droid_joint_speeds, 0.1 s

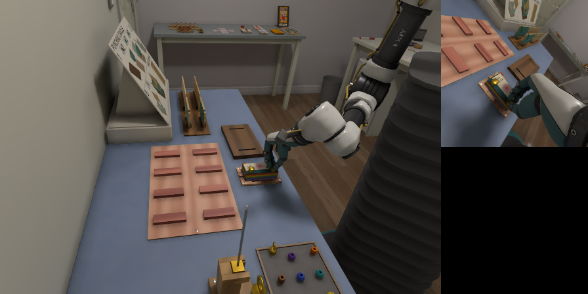R joints -8 9 100 -25 -107 111, 266 -382 819, 1 0 -100, -42 -91 0, 3, tips 13 38 124, 24 55 125, 6 56 124, -10 42 60, -22 40 54. Torso joints 435. Base. Camera 892 -176 1310, -70 -44 -57, -56 82 5

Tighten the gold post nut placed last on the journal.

[0.06, -0.01, -0.05, 0.00, -0.10, 0.15, 1.00, 0.013, -0.004, 0.001, 0.000, 0.000, 0.000, 0.000, 0.000, 0.000, 0.000, 0.000, 0.000, 0.000, 0.000, 0.000, 0.000, 0.000, 0.000, 0.00]
